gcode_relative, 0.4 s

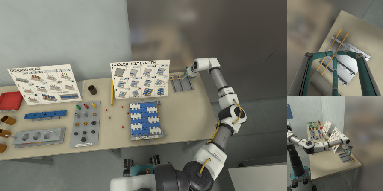R 745 -430 54, 37 1 -93, -93 -3 -37, 17, tips 0 -15 200, 13 7 200, -13 8 199. Base. Head -6 60. Camera 69 -17 994, 49 -5 -87, -10 -99 -1

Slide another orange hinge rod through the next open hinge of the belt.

G91 G1 X5.7 Y0.1 Z-21.9
